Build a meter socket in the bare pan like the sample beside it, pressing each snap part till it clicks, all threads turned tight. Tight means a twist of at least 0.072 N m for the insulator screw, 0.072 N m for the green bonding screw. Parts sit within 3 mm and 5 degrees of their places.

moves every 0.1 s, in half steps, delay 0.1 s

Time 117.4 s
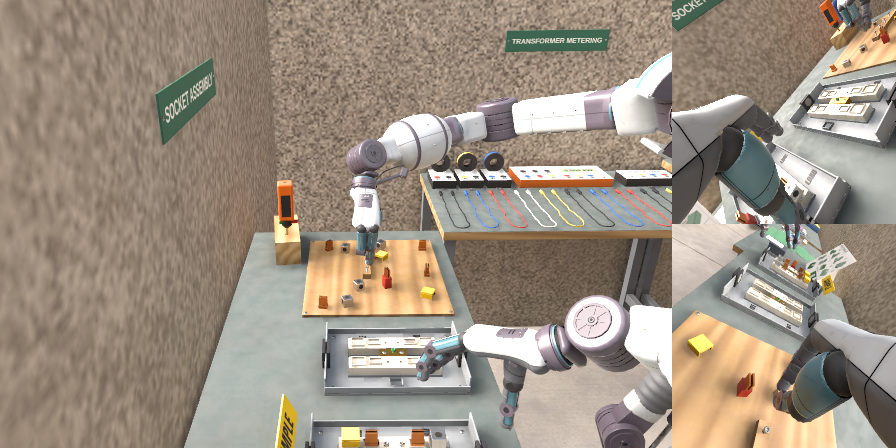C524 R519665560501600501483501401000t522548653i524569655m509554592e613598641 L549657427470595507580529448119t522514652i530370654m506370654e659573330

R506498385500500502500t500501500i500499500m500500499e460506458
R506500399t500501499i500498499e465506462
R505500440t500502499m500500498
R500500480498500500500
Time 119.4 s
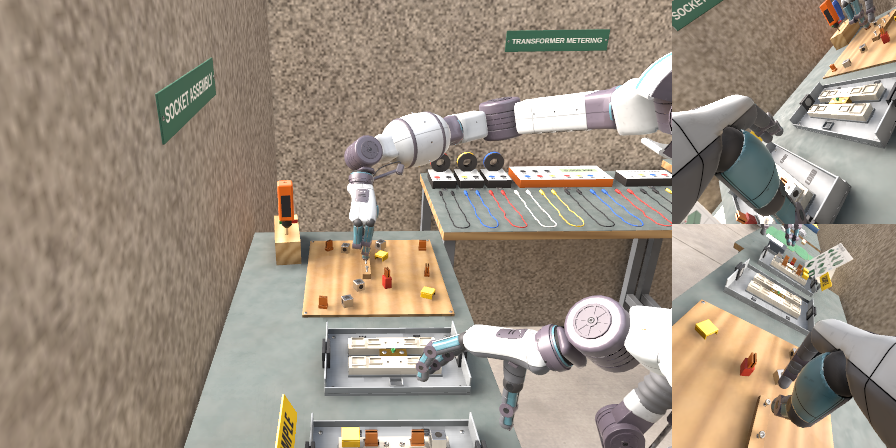C524 R517665573500600500483500401004t521540654i524576655m509555593e617598644 L549657427470595507580529448119t521514652i530370654m506370654e659573330

hold
hold
R505516495
R511530492500500498500
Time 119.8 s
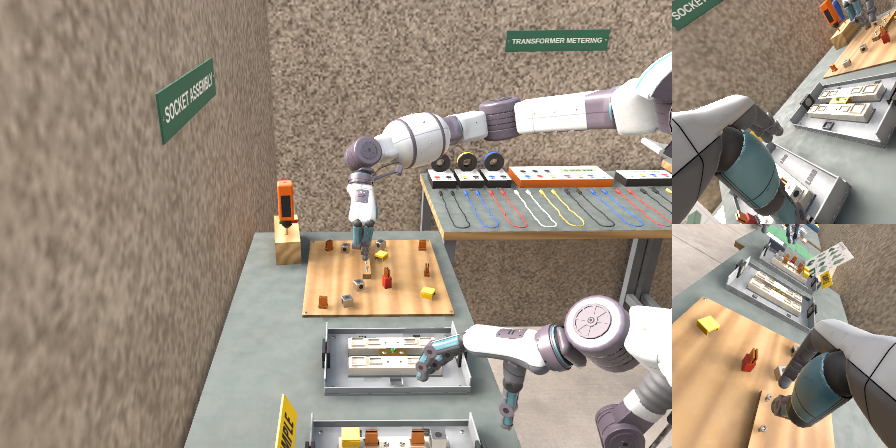C524 R517666574500600501483501401004t521540654i524576655m509555593e617598644 L549657427470595507580529448119t522514652i530370654m506370654e659573330

R511540492
R503532495
R500528498
R500522500
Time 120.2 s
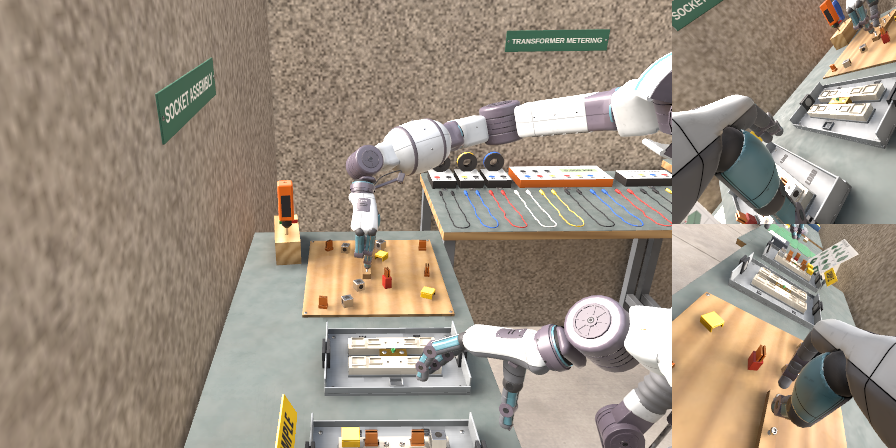C524 R518672572501600500483501401004t521540654i524576655m509555593e617601643 L549657427470595507580529448119t521514652i530370654m506370654e659573330

R500514500
R500508502
R500504500
hold
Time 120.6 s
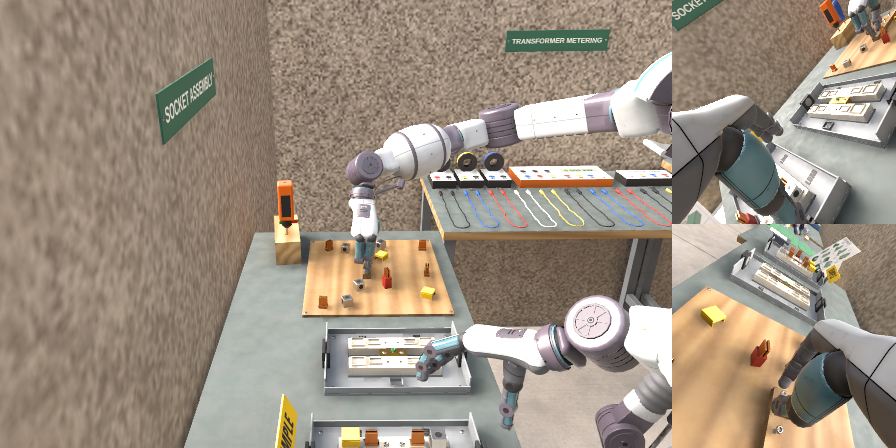C524 R518675572501600500483501401004t521540654i524576655m509555593e617602643 L549657427470595507580529448119t522514652i530370654m506370654e659573330

hold
hold
R498500502
hold
hold
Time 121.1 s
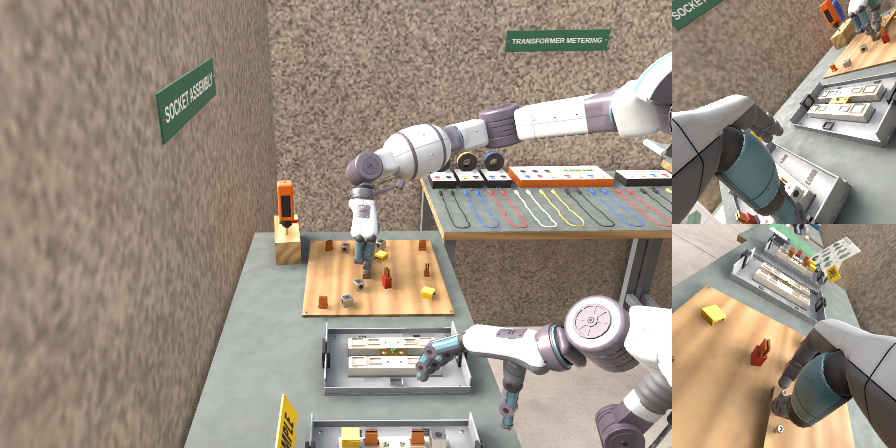C524 R518676572501600500483501401004t521540654i524576655m509555593e617602643 L549657427470595507580529448119t522514652i530370654m506370654e659573330

hold
Rt500506500i501495500
Rt500507500i501493500
Rt500507500i501493500
Rt500506499i501493499
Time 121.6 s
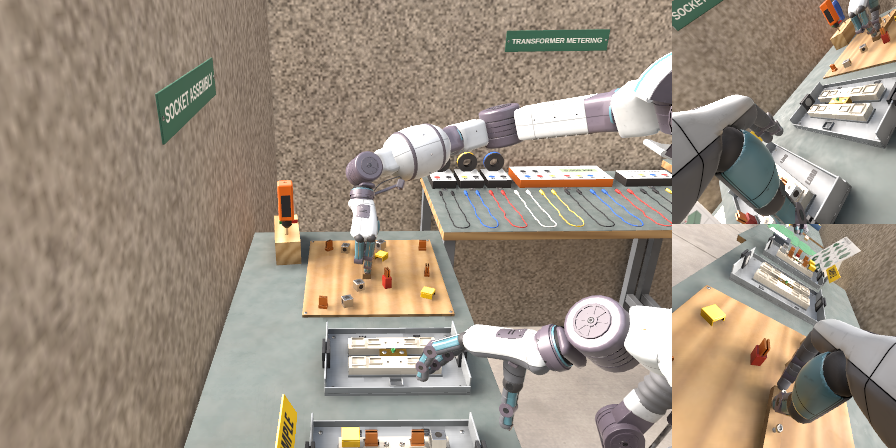C524 R518676572501600500483501401000t521545654i524571656m509555593e617602643 L549657427470595507580529448119t521514652i530370654m506370654e659573330

R500492500t500502499i500497499m500500499
R500476500
R498456490m500500498e497476507
R501442471t500501500i500499500e491470504
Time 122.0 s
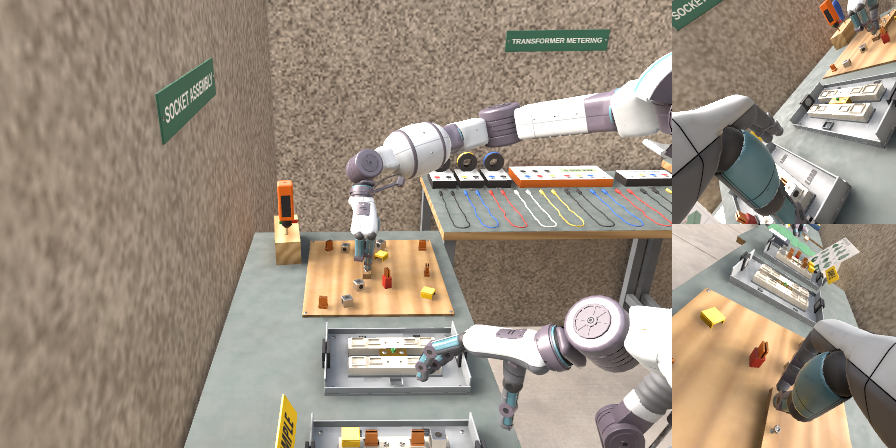C524 R518671572501600500483501401000t521547653i525568655m509555592e617600643 L549657427470595507580529448119t521514652i530370654m506370654e659573330

R504448442t500501500i500499500
R504470412
R505492391
R506500385t500501500i500499500e461504464
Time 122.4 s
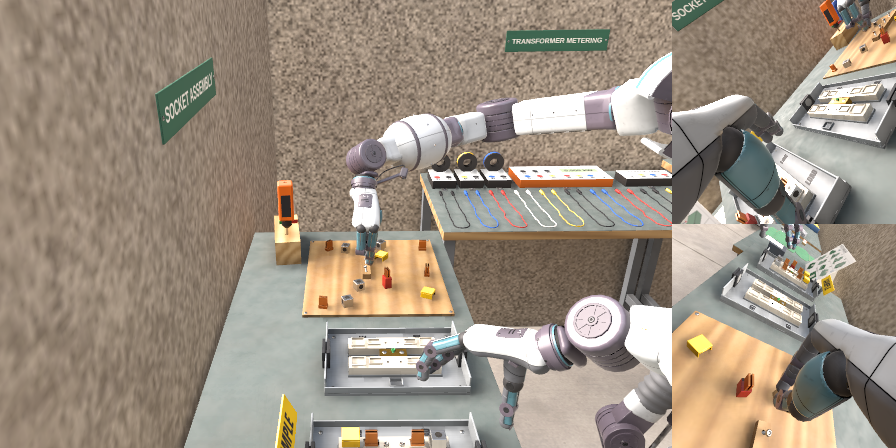C524 R519664560501600501483501401000t521548653i525567655m509555591e614598642 L549657427470595507580529448119t522514652i530370654m506370654e659573330

R506500387500500502500e461500462
R506498385e460502458
R506498385t500501500e459506453
R506500387i500499500e456508449
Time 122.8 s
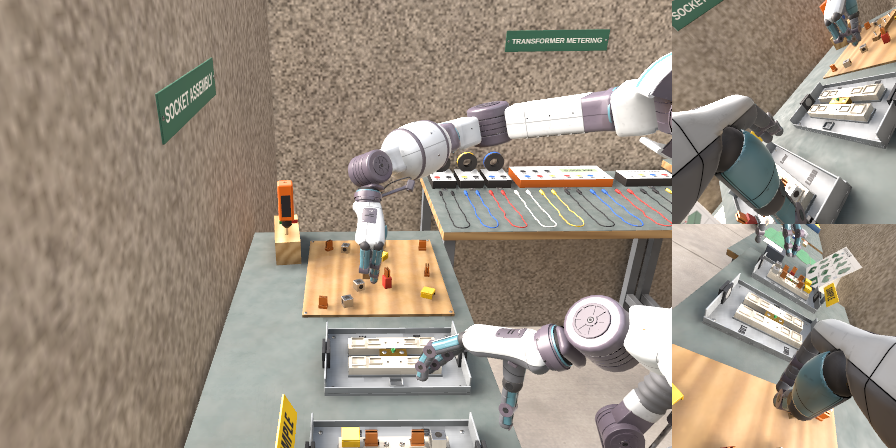C524 R519664537501600501483501401000t521548653i525567655m509555591e606599634 L549657427470595507580529448119t521514652i530370654m506370654e659573330

R506500387e456506447
R506502387i500498499e457508445
R506500385t500502499e457506441
R506496385e458504436
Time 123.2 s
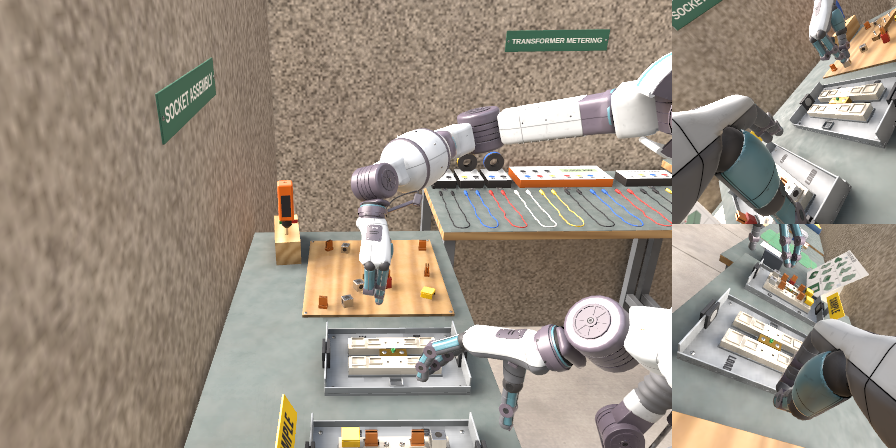C524 R521665514501600501483501401000t521548653i525566655m509555591e597600623 L549657427470595507580529448119t522514652i530370654m506370654e659573330

R508498385500500502500i500499500e457504433
R506500387t500501500e459504430
R507504391e463504428
R506502395e467504429
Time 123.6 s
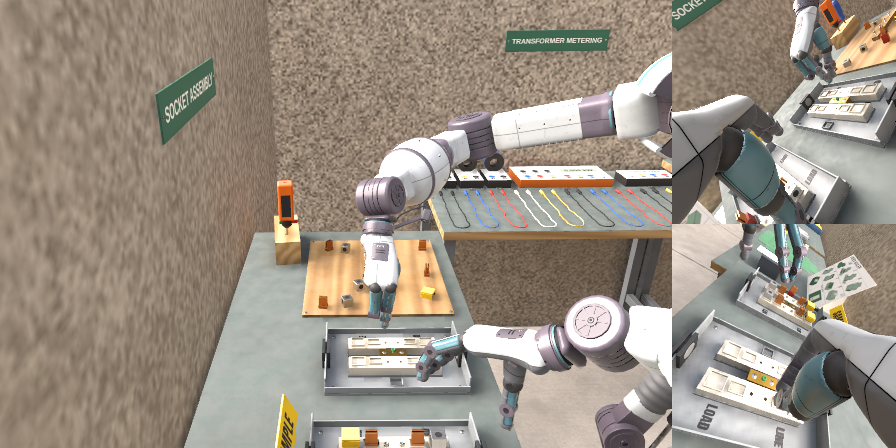C524 R522665489500600502483502401000t521549653i525567655m509555591e586601606 L549657427470595507580529448119t522514652i530370654m506370654e659573330

R504508418498500502500e475506441
R505528450
R501532482
R499522494
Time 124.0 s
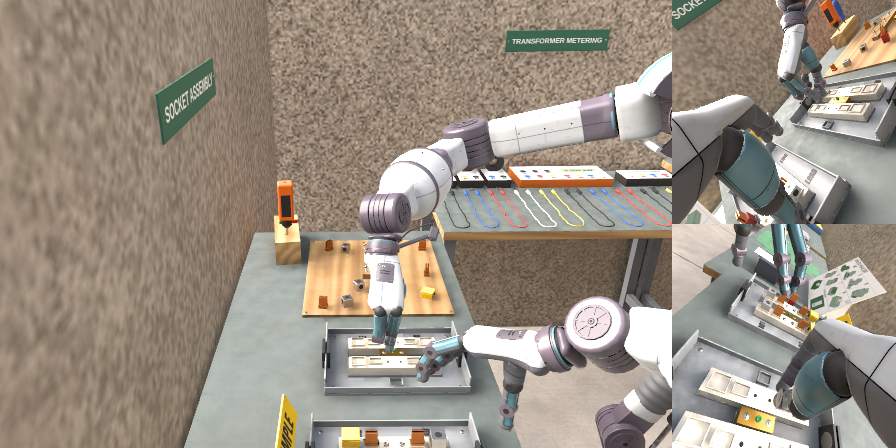C524 R523668477500600501483501401000t521549653i525567655m509555591e583602597 L549657427470595507580529448119t521514652i530370654m506370654e659573330

R500510498
hold
R500500500
hold
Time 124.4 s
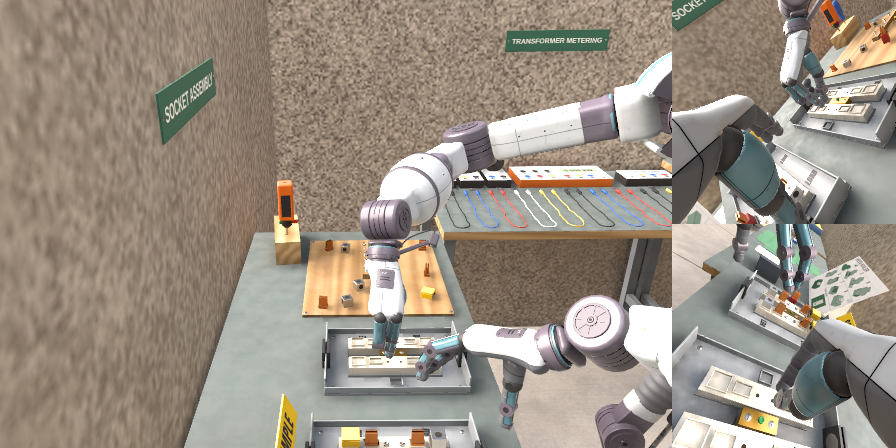C524 R522670476499600501483501401000t521549653i525567655m509555591e583604596 L549657427470595507580529448119t521514652i530370654m506370654e659573330

hold
hold
R499474518t500501500i500499500
R497450541t500497500i500503500m500500501
R493448572t500493500i499508500m500500502e517470558
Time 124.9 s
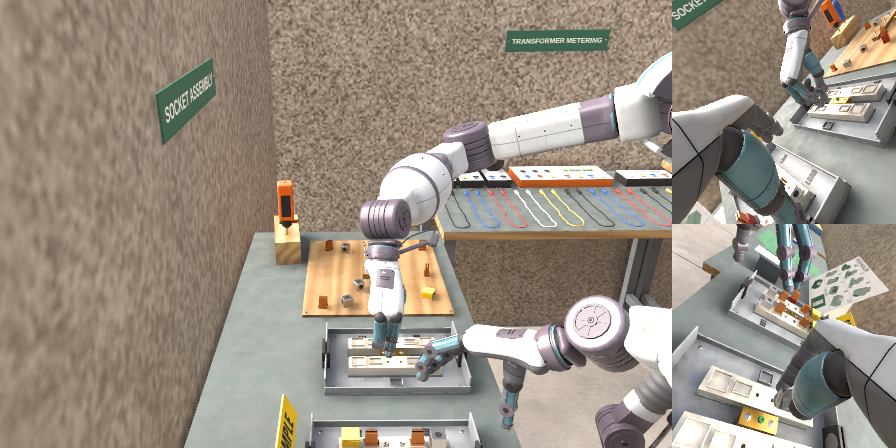C524 R522667479499600501483501401000t521548653i525567656m509555591e584602600 L549657427470595507580529448119t522514652i530370654m506370654e659573330

R495476594t500492500i499509500e529482568
R493494609i499507500e535492573
R492498611500500498500e539496570
R491500609e540498566
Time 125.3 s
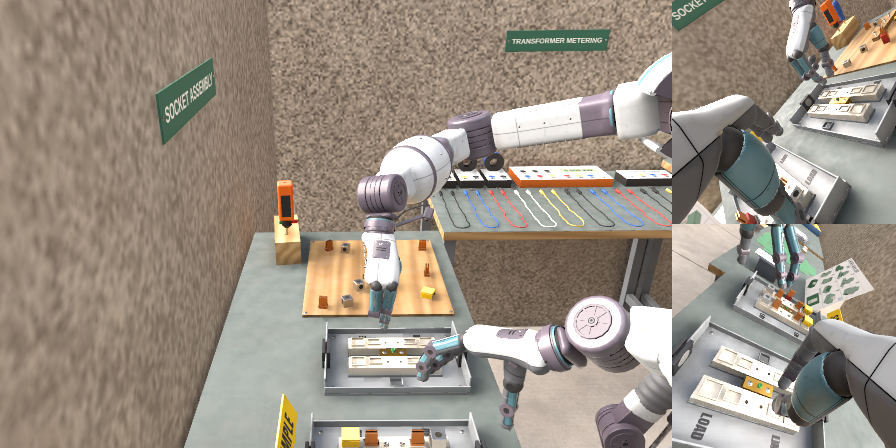C524 R521662497499600501483500401004t521541653i524575655m509555593e591599614 L549657427469595507580529448119t521514652i530370654m506370654e659573330

R493502609e542496562
R493502609e541496560
R493500609e541496556
R493500609e540496552
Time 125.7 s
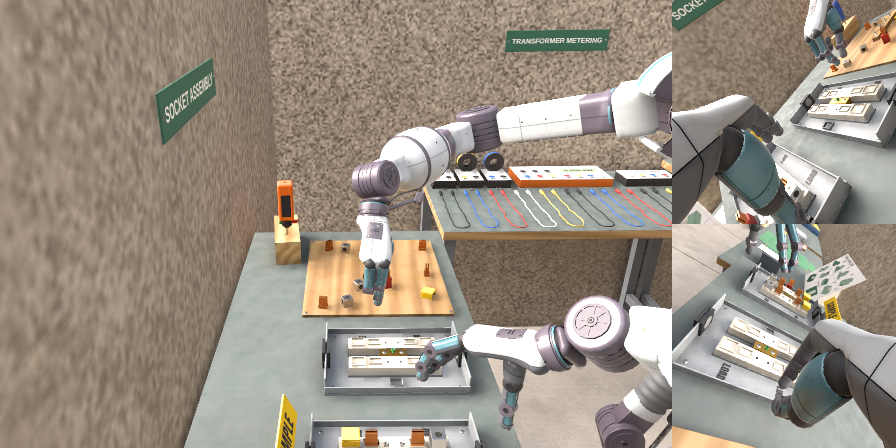C524 R520662516499600500483500401004t521540653i524576655m509555593e597599623 L549657427469595507580529448119t521514652i530370654m506370654e659572330

R491500609e539494548
R491500609500500498500e538494544
R493502607e538494542
R493500609e538492540
